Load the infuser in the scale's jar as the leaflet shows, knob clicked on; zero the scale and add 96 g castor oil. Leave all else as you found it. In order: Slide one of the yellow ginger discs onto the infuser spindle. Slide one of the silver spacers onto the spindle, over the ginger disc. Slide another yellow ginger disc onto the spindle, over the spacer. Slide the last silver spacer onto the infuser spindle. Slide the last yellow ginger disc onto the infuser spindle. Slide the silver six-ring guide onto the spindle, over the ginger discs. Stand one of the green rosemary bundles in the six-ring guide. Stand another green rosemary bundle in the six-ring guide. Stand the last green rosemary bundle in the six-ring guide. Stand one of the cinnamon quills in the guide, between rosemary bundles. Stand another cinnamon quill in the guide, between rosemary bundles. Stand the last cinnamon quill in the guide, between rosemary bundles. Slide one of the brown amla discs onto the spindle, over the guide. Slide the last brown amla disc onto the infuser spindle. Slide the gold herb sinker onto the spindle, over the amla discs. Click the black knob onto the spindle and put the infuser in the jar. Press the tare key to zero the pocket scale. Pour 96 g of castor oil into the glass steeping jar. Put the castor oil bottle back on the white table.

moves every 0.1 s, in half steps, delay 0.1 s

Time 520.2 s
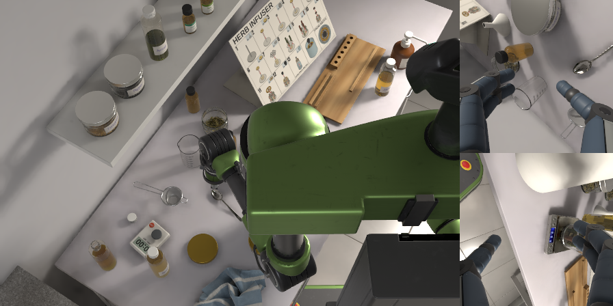C561 R577881427445579527439440552100t500441646i512558647m488558647e633811345 L479864433502584553480553417060t500539645i512461647m488461647e524811343

R495492479493546520500 L483534438465528507500
R497492480493546520500 L482530440467528505500
R499494484492546519500 L480528442467528505500
R499494487493546517500 L480526442466528503500
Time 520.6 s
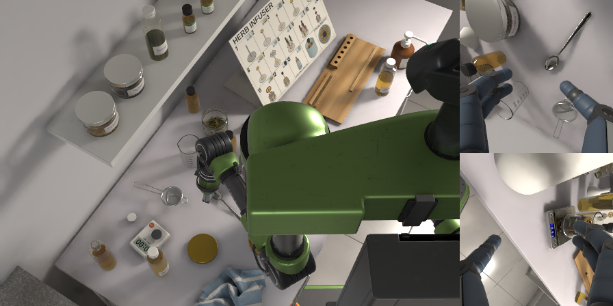C561 R576879424446574539462437567100t500441646i512558647m488558647e636810339 L476870423506593536464535414065t500542645i512459646m488459646e524811344

R500494490492546519500 L478522445466530503500
R501496491490546517500 L476518448467530501500
R502498494490546517500 L473514451467530501500
R504498495488546516500 L472512453466530500500
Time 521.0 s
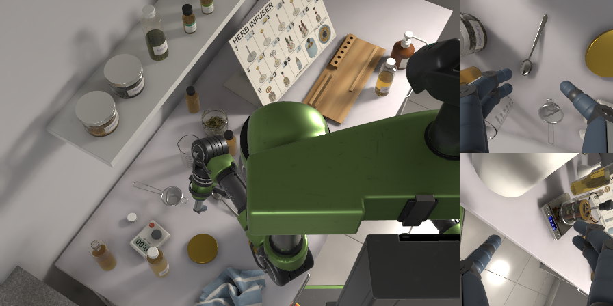C561 R576879423450572549487438577100t500441646i512558647m488558647e639809334 L473874414509598517449519416065t500542645i512459646m488459646e523812346

R505500494488546516500 L470510456467530498500
R505500496488546516500 L465506460467530498500
R507502497488546516500 L461504465468530499500
R508502499487546515500 L459502468468530499500
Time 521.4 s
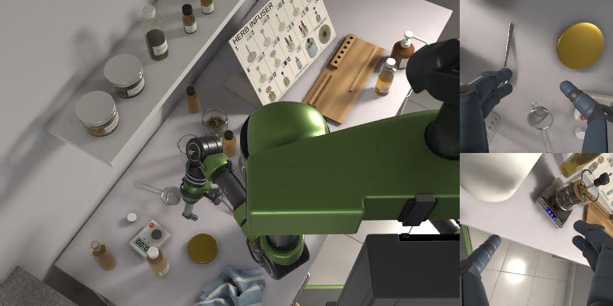C561 R577879422458571557514443581100t500441646i512558647m488558647e641808331 L468876406512599496436505424065t500542645i512459646m488459646e521812350

R509504501487544515500 L454498472470532498500
R510504503487544515500 L449496475468532497500
R510506503487546515500 L445494480468532497500
R512508501485546514500 L444492482468532497500
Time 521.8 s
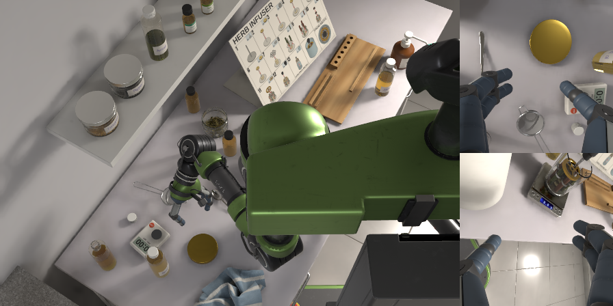C561 R578879423467572561539452579100t500441646i512558647m488558647e642808329 L460876401511597477423493437065t500542645i512459646m488459646e517812355

R512508501485546514500 L439490486470532498500
R512510504484544516500 L435488488471532496500
R514510505484544516500 L431488490471532496500
R513510507484544516500 L428486490471532496500
